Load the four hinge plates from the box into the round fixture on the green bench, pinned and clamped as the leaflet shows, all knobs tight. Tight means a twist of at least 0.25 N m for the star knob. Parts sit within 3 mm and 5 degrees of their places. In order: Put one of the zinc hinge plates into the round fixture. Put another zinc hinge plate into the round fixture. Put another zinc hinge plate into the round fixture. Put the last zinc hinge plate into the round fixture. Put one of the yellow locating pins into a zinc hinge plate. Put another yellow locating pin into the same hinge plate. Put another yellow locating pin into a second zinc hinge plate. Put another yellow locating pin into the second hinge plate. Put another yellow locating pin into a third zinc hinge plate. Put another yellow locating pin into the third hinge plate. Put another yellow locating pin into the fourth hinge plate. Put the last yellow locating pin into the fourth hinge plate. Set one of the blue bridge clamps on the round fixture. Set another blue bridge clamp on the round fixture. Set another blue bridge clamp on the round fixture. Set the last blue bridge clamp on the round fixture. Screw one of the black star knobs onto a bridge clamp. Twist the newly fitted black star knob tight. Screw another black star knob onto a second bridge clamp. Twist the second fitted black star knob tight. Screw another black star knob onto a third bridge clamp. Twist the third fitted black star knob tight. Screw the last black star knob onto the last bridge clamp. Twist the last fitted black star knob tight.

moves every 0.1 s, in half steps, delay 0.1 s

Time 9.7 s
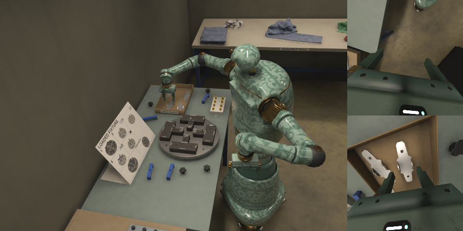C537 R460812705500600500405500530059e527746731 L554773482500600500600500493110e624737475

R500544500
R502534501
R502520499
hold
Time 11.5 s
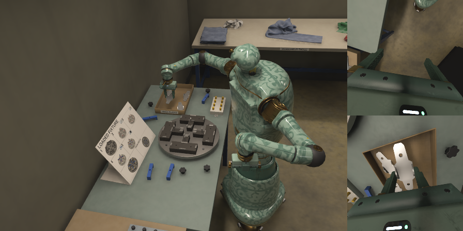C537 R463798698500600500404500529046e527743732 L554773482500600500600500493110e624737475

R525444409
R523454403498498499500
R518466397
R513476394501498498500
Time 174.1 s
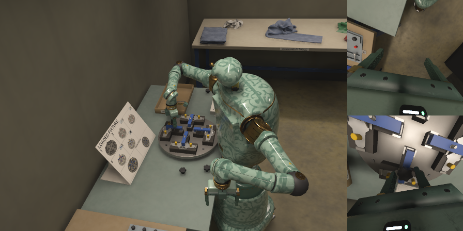C537 R470795616499600499528500404049e486736687 L525773447500600500600500493110e595737440

R502500501500500500460
R501498502500500500460
R500498500500500500465
hold
R500498500500506500500
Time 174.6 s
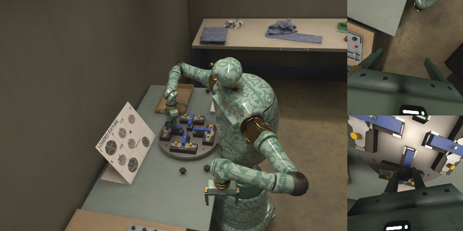C537 R470795616499600499528500404035e486736687 L525773447500600500600500493110e595737440

R500498500500538500500
R500498500500572500500e500500500
R500498500500594500500
R500498500500606500500
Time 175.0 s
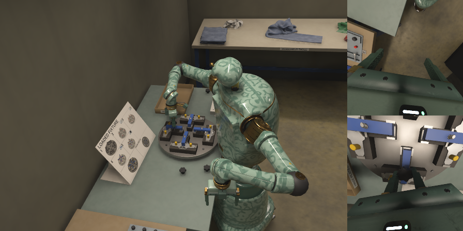C537 R470795616499600499501499400035e486737687 L525773447500600500600500493110e595737440

R500498500500612500500
R500498500500610500500
R500498500500610500500
R500498500500612500500
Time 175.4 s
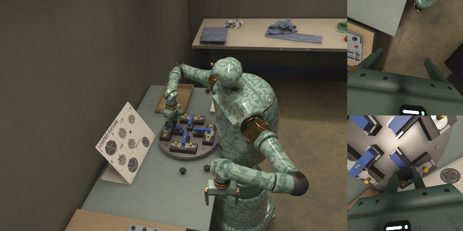C537 R470795616499600500428499430035e486739687 L525773447500600500600500493110e595737440

R500498500500612500500
R500498500500610500500
R500498500500610500500
R500498500500612500500
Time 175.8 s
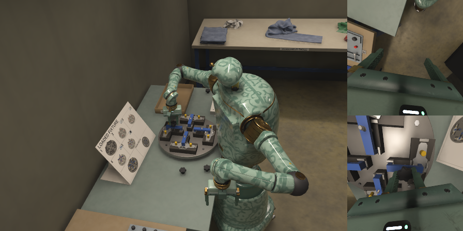C537 R470795616499600500400499506035e486742687 L525773447500600500600500493110e595737440

R500498500500612500500
R500498500500610500500
R500498500500610500500
R500498500500612500500
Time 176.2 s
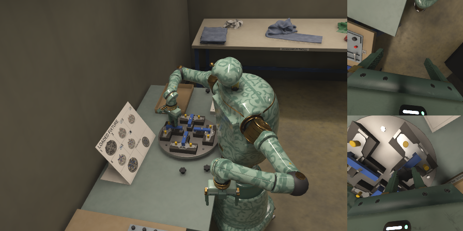C537 R470795616499600500437499578035e487746687 L525773447500600500600500493110e595737440

R500498500500612500500
R500498500500610500500e502510501
R500498500500610500500
R500498500500610500500
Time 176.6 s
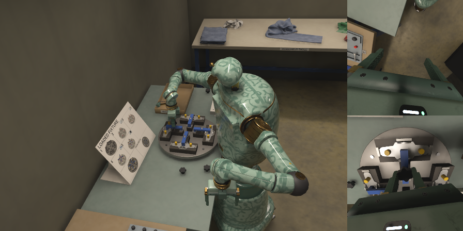C537 R470795616499600500515500599035e487749687 L525773447500600500600500493110e595737440

R500498500500612500500
R500498500500612500500
R500498500500610500500
R500498500500608500500
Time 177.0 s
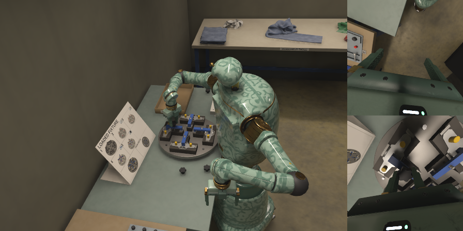C537 R470795616499600499583501555035e488753686 L525773447500600500600500493110e595736440

R500498500500602500500
R500498500500588500500
R500498500500552500500
R500498500500518500500
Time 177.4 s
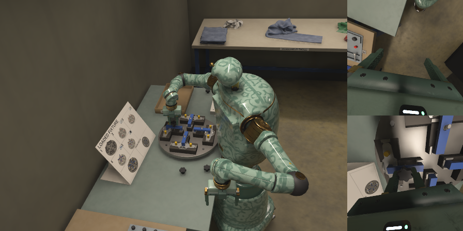C537 R470795616499600499599501484035e488757685 L525773447500600500600500493110e595736440

hold
hold
R500498500500500500514
hold
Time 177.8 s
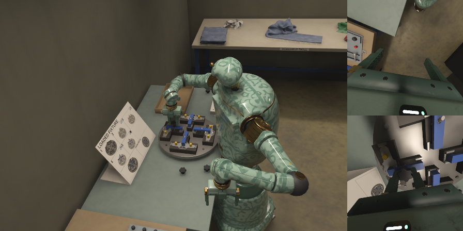C537 R470795616499600499597500476035e488758685 L525773447500600500600500493110e595736440

hold
hold
R502500501500480500500
R502498501500444500500
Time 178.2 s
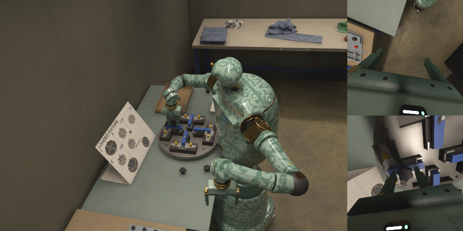C537 R470795616499600499597501477049e488758685 L525773447500600500600500493110e595736440

R502498501500414500500
R499500502500400500500
R499500502500392500500
R502498501500390500500
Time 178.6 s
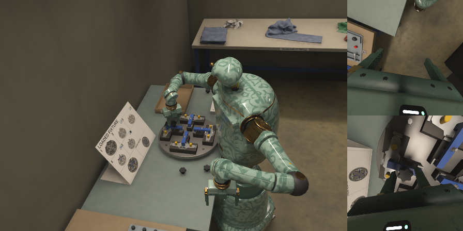C537 R470795616500600500591501541049e488754686 L525773447500600500600500493110e595736440

R502498501500390500500
R500498500499390502500
R500500500500390500500
R502500501500388500500
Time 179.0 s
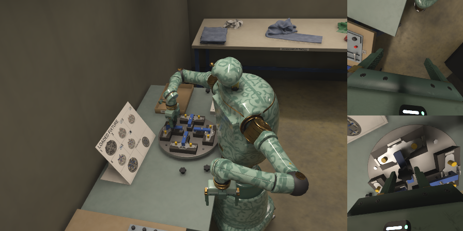C537 R470795616499600500531500595049e487749686 L525773447500600500600500493110e595736440

R500498500500388500500
R500498500500390500500
R500500500500390500500
R502500501498388499500
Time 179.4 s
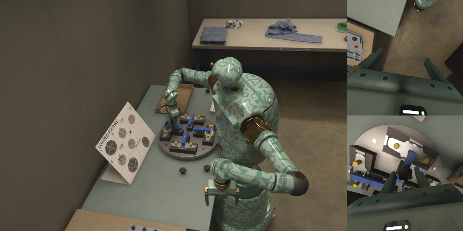C537 R470795616499600500451499587049e486746687 L525773447500600500600500493110e595736440

R502498501498390499500
R499498502500390500500
R500498500500390500500
R500500500500390500500
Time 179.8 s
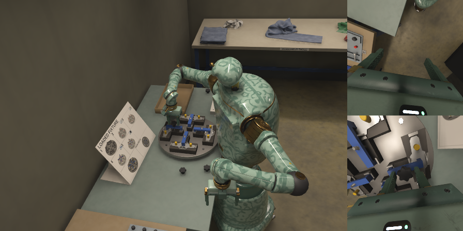C537 R470795616499600500402499522049e486743687 L525773447500600500600500493110e595736440

R502500501500390500500
R502498501500390500500
R500498500500390500500
R500500500500388500500
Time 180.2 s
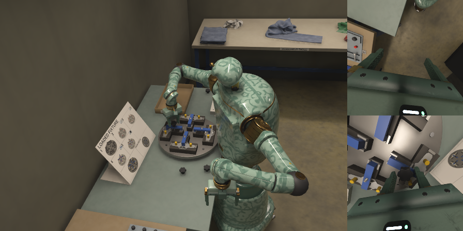C537 R470795616499600500418499443049e486740687 L525773447500600500600500493110e595736440

R500500500500388500500
R500498500500390500500
R500498500500396500500
R502500501500402500500
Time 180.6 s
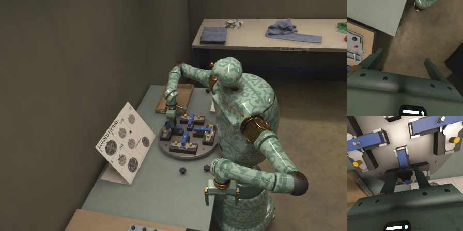C537 R470795616499600499486499401049e486738687 L525773447500600500600500493110e595736440

R502500501500428500500
R499498502500468500500
R500498500500492500500
hold
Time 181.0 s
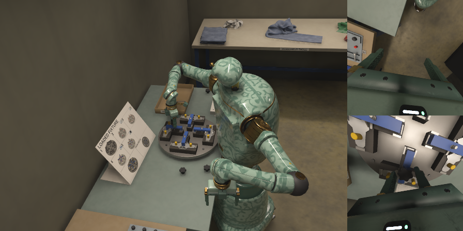C537 R470795616499600499528500404049e486736687 L525773447500600500600500493110e595736440

R502500501500500500460
R500500500500502500460
R500500500500502500460
R500500500500500500490
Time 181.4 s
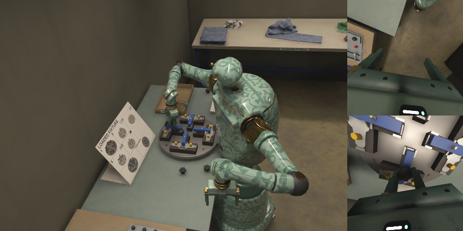C537 R470795616499600499528500404035e486736687 L525773447500600500600500493110e595736440

R500500500500520500490
R500500500500556500490
R500500500500584500500
R500500500500600500500
